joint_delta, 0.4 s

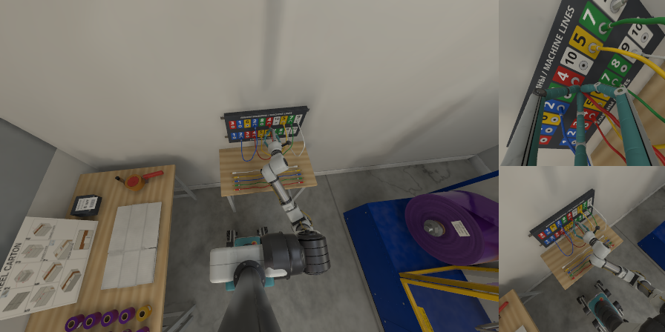R joints 14 17 -23 118 -15 -57 -145, 701 -199 281, 96 -1 -27, -27 2 -96, 3, tips 0 -11 200, 7 -1 196, -6 0 196. Torso joints 432. Base. Camera 42 -13 1136, 45 -4 -89, -9 -100 0

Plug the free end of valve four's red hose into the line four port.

R463457531425390681543507t500502499i481494492m517494492 B500500500
